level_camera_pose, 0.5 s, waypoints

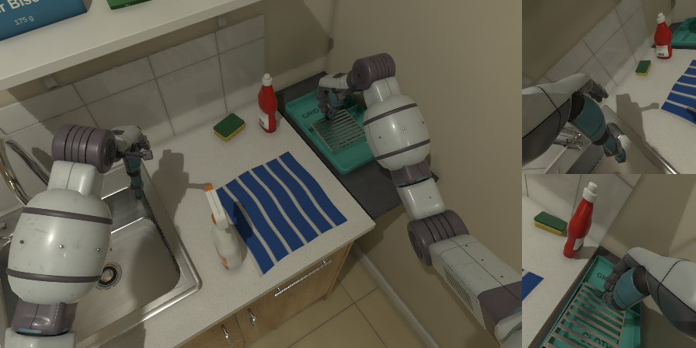R 196 833 818, 1 100 -2, -51 2 86, 6, tips 21 45 153, 29 71 155, 6 71 153. L -315 705 509, 0 100 0, 12 0 -99, 119, tips 21 14 152, 30 -130 154, 6 -130 154. Base. Camera 934, -2 82 57, 100 3 0
R549708455501600498449502586006t500500500i500500500m500500500 L421676377500600500512500401119t500500500i500500500m500500500 B500500500

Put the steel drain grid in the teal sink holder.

R539709474500600500449500586000t503521493i500486495m501495498
